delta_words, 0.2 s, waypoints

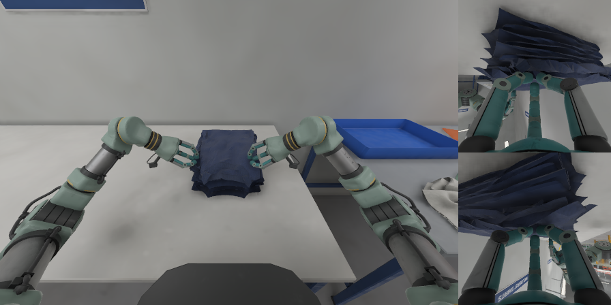R 93 366 463, -64 69 33, -67 -29 -68, 8, tips 0 -12 147, 11 6 147, -10 6 147. L -140 373 474, 65 69 32, -66 30 69, 8, tips 0 12 147, 10 -6 147, -10 -6 147. Base. Head 0 36. Camera 496, 0 59 81, 100 0 0

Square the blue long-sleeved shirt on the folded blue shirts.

R down 1 close 1t500500500i500500500m500500500 L right 1 down 2 near 1 tipaway 0t500500500i500500500m500500500 B500500500 E500500
